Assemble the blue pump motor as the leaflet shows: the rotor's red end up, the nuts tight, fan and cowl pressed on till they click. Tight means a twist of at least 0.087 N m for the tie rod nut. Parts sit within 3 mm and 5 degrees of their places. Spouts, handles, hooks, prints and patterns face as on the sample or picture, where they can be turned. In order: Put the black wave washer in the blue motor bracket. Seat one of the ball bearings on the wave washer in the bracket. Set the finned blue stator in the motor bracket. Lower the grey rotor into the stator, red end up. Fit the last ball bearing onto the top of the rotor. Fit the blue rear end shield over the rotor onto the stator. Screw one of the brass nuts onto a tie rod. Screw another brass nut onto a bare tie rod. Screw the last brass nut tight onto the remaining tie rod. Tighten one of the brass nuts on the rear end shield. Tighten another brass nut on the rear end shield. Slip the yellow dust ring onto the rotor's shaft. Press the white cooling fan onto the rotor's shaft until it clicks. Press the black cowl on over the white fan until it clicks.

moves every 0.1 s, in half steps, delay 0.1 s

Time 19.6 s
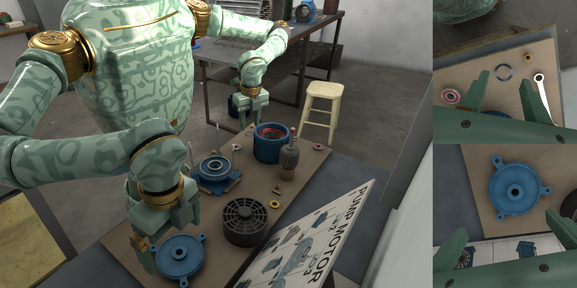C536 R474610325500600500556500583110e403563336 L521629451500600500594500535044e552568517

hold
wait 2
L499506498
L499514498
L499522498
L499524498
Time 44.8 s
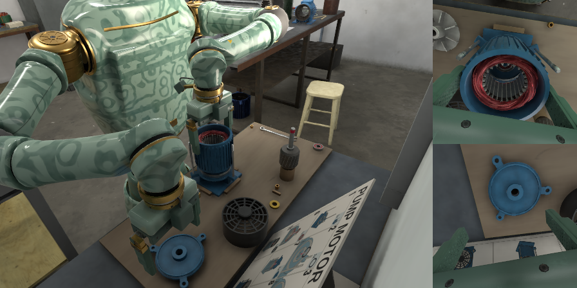C536 R474610325500600500556500583110e403563336 L491604395501600499571499571106e534545453

hold
hold
L498496501
L500504503
L498508504
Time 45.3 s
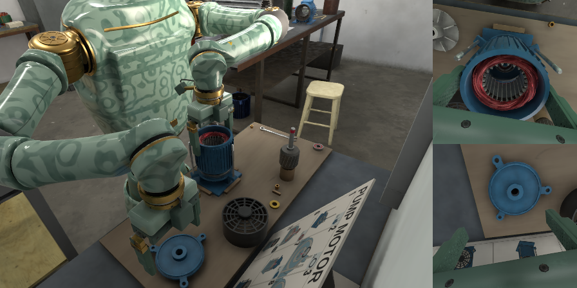C536 R474610325500600500556500583110e403563336 L491605395501600499571499571106e534546453

L500508503
L498508501
L498508501
L498512501
L498514501
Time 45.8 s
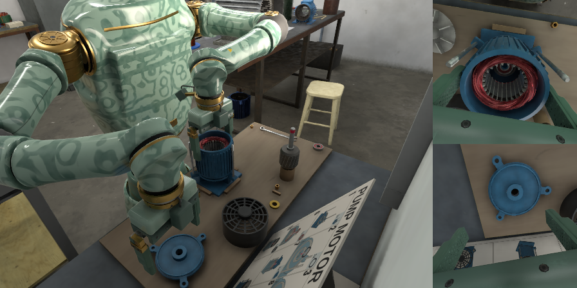C536 R474610325500600500556500583110e403563336 L491609396501600499571499571106e534549453

hold
hold
L500506503
L500502503
L498496501
L498492501
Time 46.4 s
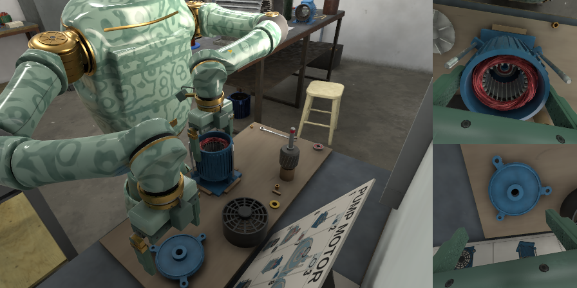C536 R474610325500600500556500583110e403563336 L491609396501600499571500571106e535549453

hold
hold
L498502501500500500510
hold
hold
hold
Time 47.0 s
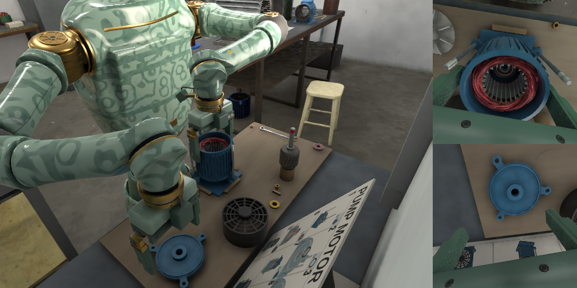C536 R474610325500600500556500583110e403563336 L491610396501600499571500571110e534549453

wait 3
L501490502
L501478502
L498460501
L500442500
L510426500
